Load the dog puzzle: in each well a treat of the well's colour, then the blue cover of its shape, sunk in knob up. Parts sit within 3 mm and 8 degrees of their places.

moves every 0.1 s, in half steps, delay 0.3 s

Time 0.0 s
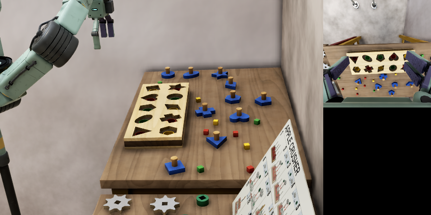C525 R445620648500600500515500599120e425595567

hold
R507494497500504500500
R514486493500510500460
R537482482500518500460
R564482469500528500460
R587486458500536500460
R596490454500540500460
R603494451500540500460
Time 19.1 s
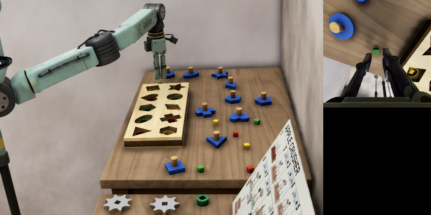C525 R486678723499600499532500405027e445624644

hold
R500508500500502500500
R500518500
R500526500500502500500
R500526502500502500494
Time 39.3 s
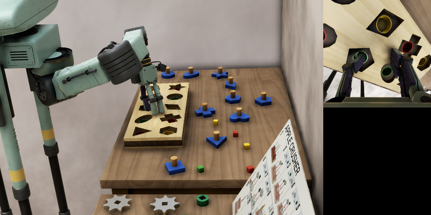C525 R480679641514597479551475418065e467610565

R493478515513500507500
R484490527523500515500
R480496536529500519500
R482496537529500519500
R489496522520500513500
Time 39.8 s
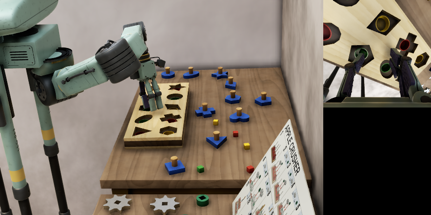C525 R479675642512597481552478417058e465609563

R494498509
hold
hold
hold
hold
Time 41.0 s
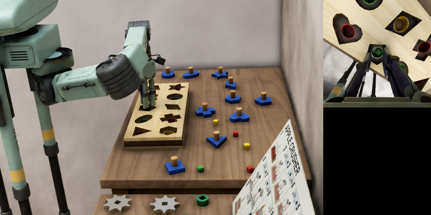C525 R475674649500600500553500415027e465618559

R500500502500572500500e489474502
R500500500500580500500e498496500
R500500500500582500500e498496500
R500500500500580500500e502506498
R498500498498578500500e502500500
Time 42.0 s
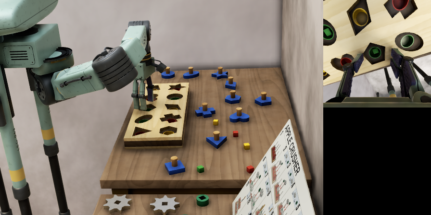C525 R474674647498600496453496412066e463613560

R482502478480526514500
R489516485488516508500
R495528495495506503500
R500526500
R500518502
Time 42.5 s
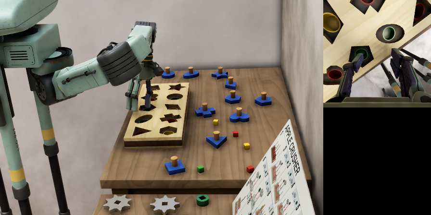C525 R470675642483597482435475428066e466611564

R500510502
R496508501
R493506503
hold
R496500501
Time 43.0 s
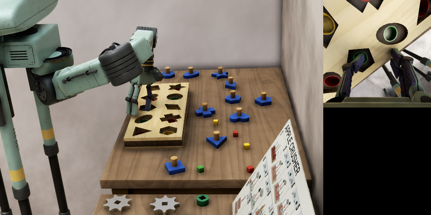C525 R470679642483597482435475429065e467611564

R498494502
R498482500
R502472502500500498461
R511476513510500490500
R523488524520500482500
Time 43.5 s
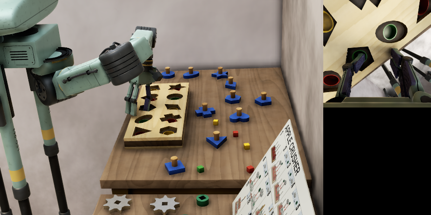C525 R469679642483597481435474429065e467611565

R530496529528500477500e484526472
R528496529526500477500
R518498518516500485500
R507500506506500493500
hold
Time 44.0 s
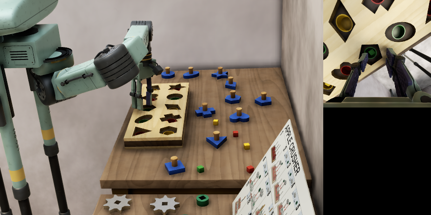C525 R474674647495600495433493426039e464611561

R500500500
R500500500500496500539
R500500500500484500500
R500500500500468500500
R500500500500446500500
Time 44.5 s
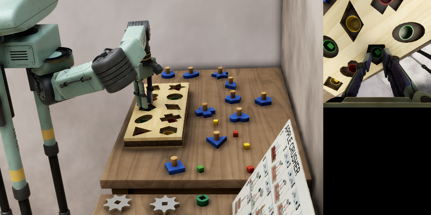C525 R475674649500600500433500426027e463613559

R500500500500430500500
R500500500500422502500e520544500
R500500500500420502500
R500500500500420500500
R500500500500420500500
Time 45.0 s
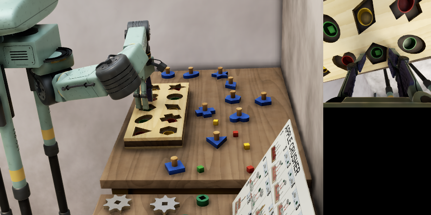C525 R475674649500600500469500405058e465618559

R500500500500420500500e506514501
R502500498498422500500e502498502
R508500492491442494500
R514502485484460488500e498466508
R519502480483470486500e488444510
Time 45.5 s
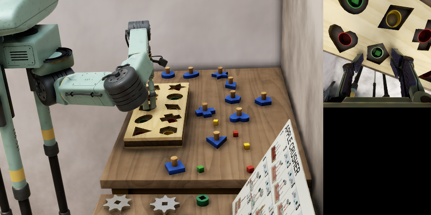C525 R475674649500600500538500407066e469627559

R521502478481472485500e490450508
R524500477481472483500
R521504480483474484500
R511516488488484489500
R503526495
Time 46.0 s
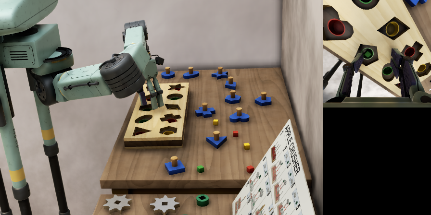C525 R480675644512599488566483427066e468618561

R500526500
R500518500
R502510502
R503508503500500500500
R505508503
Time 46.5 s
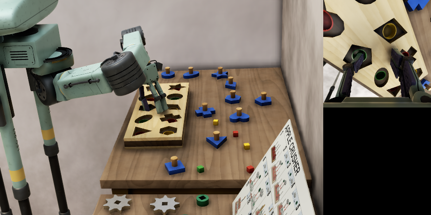C525 R482679642519597483571474435066e468617562

R505506503
R505500503
R504492501
R500480500
R498472502502500500461
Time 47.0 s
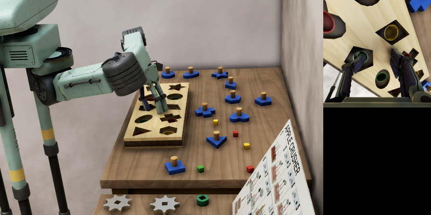C525 R482679643519597483572475435064e469618563

R487476511510500510500
R475488521518500520500
R468496526523500526500
R468498526523500526500
R480498518516500518500
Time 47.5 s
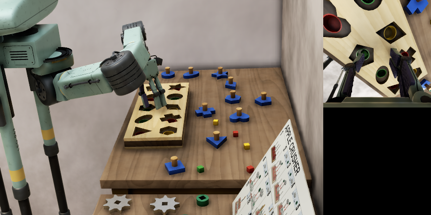C525 R481675644515598487573480434057e468617562

hold
hold
hold
R500500498500516500539
R500500500500534500500
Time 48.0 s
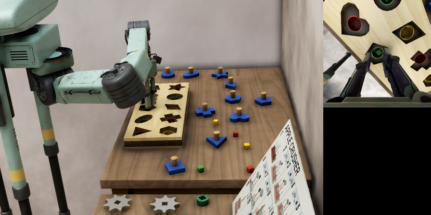C525 R475674649500600500574500433027e468625559

R498500500500556500500
R498500500500572500500e486470499
R500500500500580500500
R502500500500580500500
R500500500500582500500
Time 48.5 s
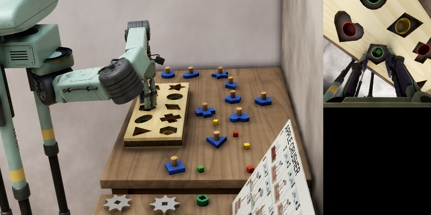C525 R475674649500600500552500415045e466621559

R498500498498578502500e498490502
R496500489491562502500e508498510
R492502480483540504500e511488515
R490502473478530507500e512486519
R488502473476528507500e518498518
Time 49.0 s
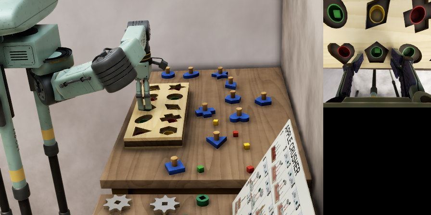C525 R475674648499600499485499401066e463613559

R490502473475528509500e518494520
R489504475478524507500
R491514484485516505500
R495526493
R500526500
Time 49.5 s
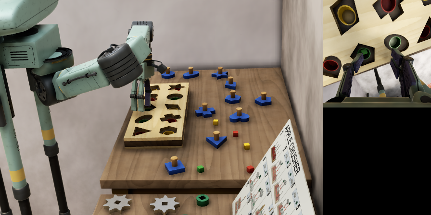C525 R472675642491598481460479411066e466612563

R500518500
R498510502
R496508501
R493508503
R493506503
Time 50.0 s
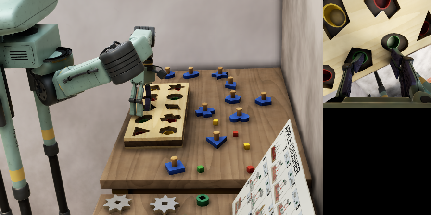C525 R472679641489597477456475414066e468611565

R494500501
R496494501
R496480501
R502472502502500500461
R509476514513500495500
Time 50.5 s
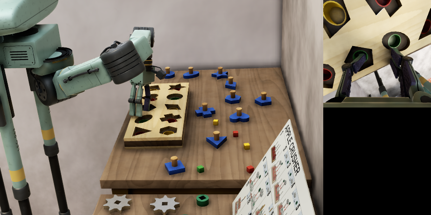C525 R471679641489597477456474414065e468610566

R517490526525500487500
R521496535532500485500
R521496533532500485500e485538468
R514496521521500490500e492530480
hold
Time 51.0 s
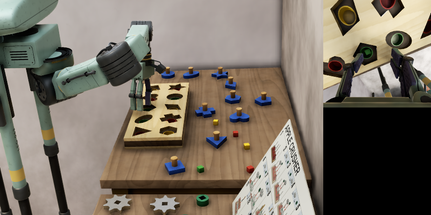C525 R473675645494599488455487412066e466610563

hold
hold
R500502500
hold
hold
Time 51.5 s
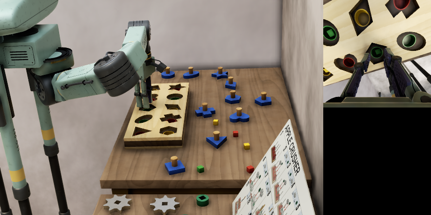C525 R475674649500600500454500411029e464616559

hold
R500500500500484500539
R500500500500466500500
R500500500500444500500
R500500500500428500500
R500500500500418500500
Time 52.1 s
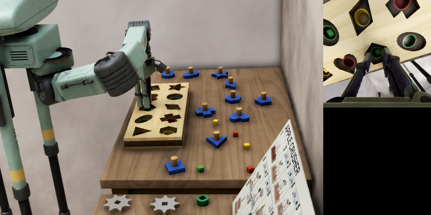C525 R475674649500600500457500410028e464616559

R500500500500418500500
R500500500500418500500e520544504
R500500500500418500500e510522502
R500500500500418500500e502504500
R500500500500418500500e500500500
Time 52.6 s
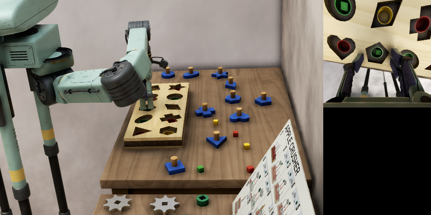C525 R475674649500600500517500401066e468624559

R500500500500418500500e496492499
R502500500500424498500
R511500498496440491500
R522500495494460482500e503494507
R528502494493468478500e490468500
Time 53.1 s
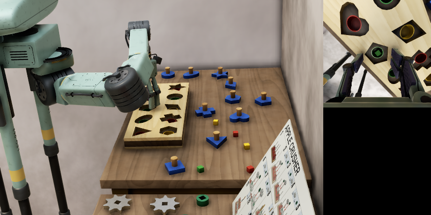C525 R475674649500600500578500437066e469627560

R528502494493472476500e480456496
R530502494491472475500e486466497
R528502494493474478500e491486496
R517514496497484487500
R507526497499494494500
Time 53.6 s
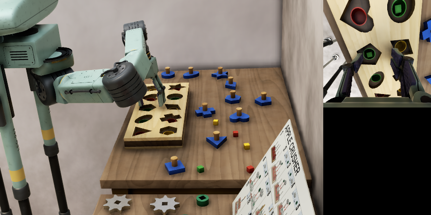C525 R480675648515599497595485473066e468623560

R500526500
R498518502
hold
R502508500
hold
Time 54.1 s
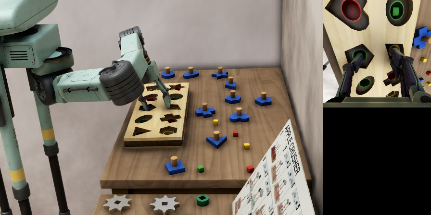C525 R484679647526597496595474485066e467623559

hold
hold
R504504501
R503502503
R503502505
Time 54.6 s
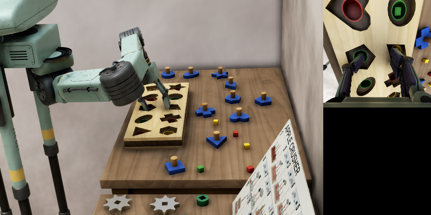C525 R484679647525597496596475485066e467623559

R501502506
hold
hold
hold
hold
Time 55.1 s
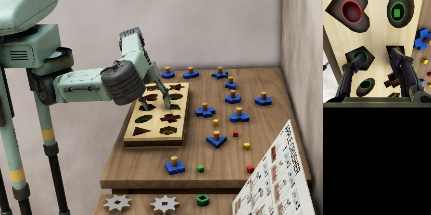C525 R484679648525597496596475485065e468623560

R500500502
hold
R498500502
R498500500
R498498500
R500494500
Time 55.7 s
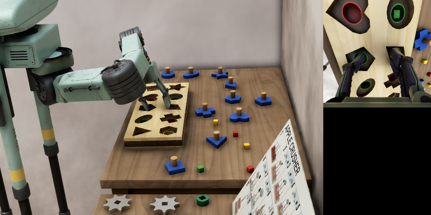C525 R484679648525597496595474485065e468622560

R500490500
R500482500
R498478500500500502461
R484484500501500515500
R469492503504500528500
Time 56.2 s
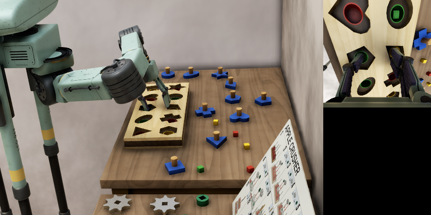C525 R484677648525597496595474485066e468622560

R460496503507500534500
R460496503507500534500
R473498502503500523500
hold
hold
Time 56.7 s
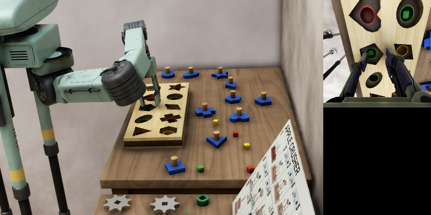C525 R477674648507600499599493485037e468623560

hold
R513500495
R529500488
R556500478500502500500
R581500469
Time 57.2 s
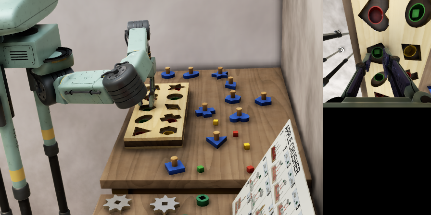C525 R475674649500600500599500485027e468625559

R597500462500504500500e486498489
R606500458500504500500e485482493
R610500457500504498500e492484498
R610500457500504498500e503500503
R608502458500506498500e512508509
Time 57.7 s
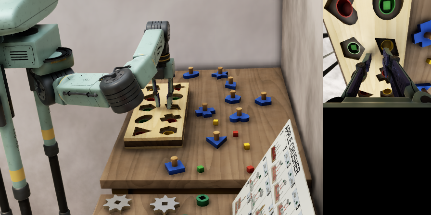C525 R493674642499600500598501482027e466627557

R606504458e519512515
R603510460498504498500e521510517
R592518465
R564520478
R538520486
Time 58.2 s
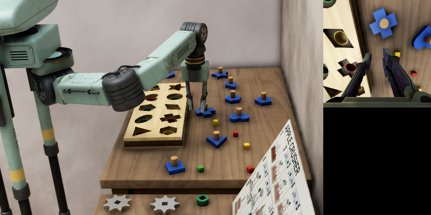C525 R521675631499600501598501479027e467627558

R515514495
R504506499
hold
hold
hold
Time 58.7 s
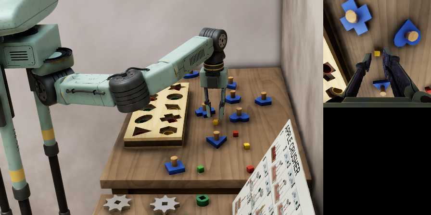C525 R533679626500600500598500478027e471629561

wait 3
R500508502500504500500
R500516502500508500500
R500524500
R500526500500504500494
R500518500
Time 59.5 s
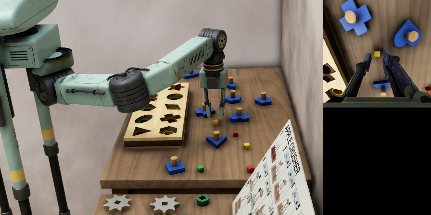C525 R532680626500600500597500476027e471629561

R500510500
hold
hold
R500500500500500500491
hold
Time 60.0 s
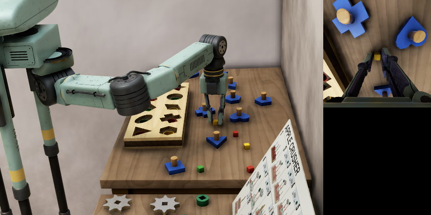C525 R533684626500600500596500474021e471632561

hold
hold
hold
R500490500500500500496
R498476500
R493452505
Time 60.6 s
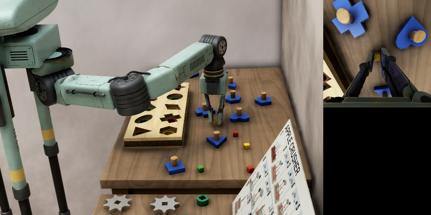C525 R533684626500600500596500474015e471632561

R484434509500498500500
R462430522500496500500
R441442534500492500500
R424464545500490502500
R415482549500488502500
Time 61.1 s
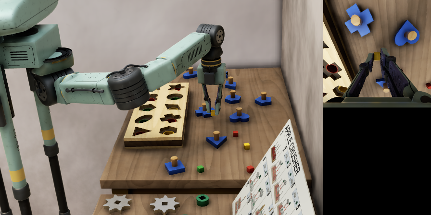C525 R530674628500600500597500475016e471627561

R411496552500486502500
R411504552502486502500
R418512547502488502500
R431520542502492502500
R455524529502494500500
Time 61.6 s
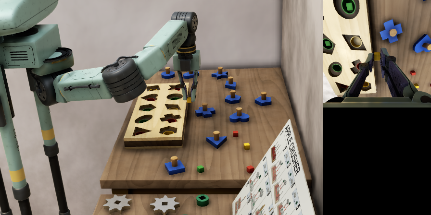C525 R510667639501600499599499484015e468621561

R479524514
R493516503
hold
hold
hold
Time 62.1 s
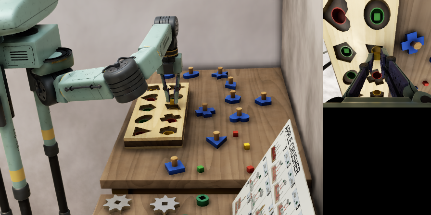C525 R498672647500600500599500490015e469622561

R502508500
R502516500e506514501
R500520500
R500518500
R500512500
R500508500498500500510
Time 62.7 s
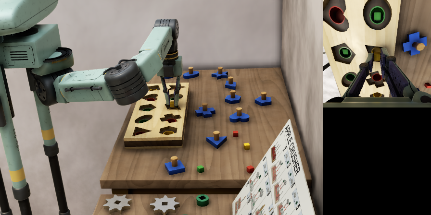C525 R498675647500600500599500490015e469624561

R500504500500500500507
hold
R502500500500500500500
R500502500
hold
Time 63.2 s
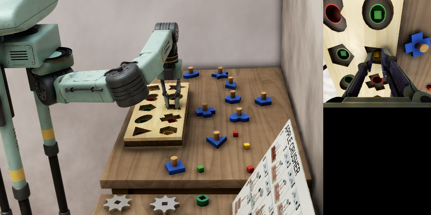C525 R498677647500600500599500490022e470625561

hold
R512498501500494492540
R522494503500488482540
R528492504499486475540
R528492504500486473536
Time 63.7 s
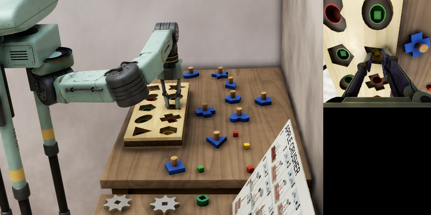C525 R498677647500600500600500490023e470625561

R528490502499486475500
R526494502499488477500
R518508502499492485500
R506524501
R500526500
